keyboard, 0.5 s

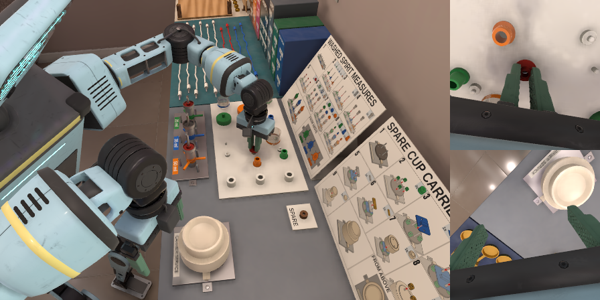R -138 518 279, 0 100 0, 41 0 91, 110. L 69 724 723, -1 100 0, -82 -1 57, 14. Base. Camera 755, -3 71 70, 100 4 0

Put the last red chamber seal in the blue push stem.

L> a42 r49 w11 e10 x6
